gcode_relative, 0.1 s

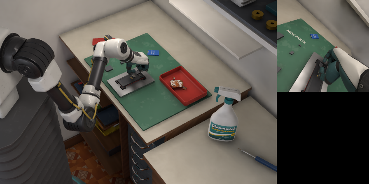R 446 -362 937, 0 0 -100, 80 -60 0, 8, tips 18 30 107, 18 64 108, 7 43 74, -10 40 66, -21 39 60. Base. Camera -760 -795 2172, 64 23 -73, 33 -94 -1

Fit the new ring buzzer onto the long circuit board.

G91 G1 X1.4 Y-1.0 Z-2.4 A0.0 B0.0 C0.0 S8.4
